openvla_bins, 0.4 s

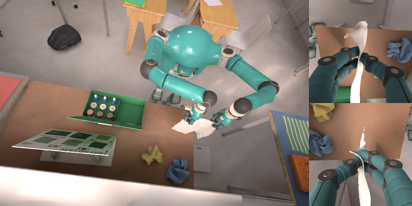R 192 93 812, -16 47 87, 10 -87 49, 0, tips 0 -4 146, 12 4 147, -12 5 147. L 348 123 834, -19 47 86, -11 86 -50, 0, tips 0 6 147, 12 -5 148, -12 -6 148. Base. Camera 1028, 18 -43 -89

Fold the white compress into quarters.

128 128 128 128 128 128 0 128 128 128 128 128 128 128 128 128 128 128 128 128 128 128 0 128 128 128 128 128 128 128 128 128 128 128 128
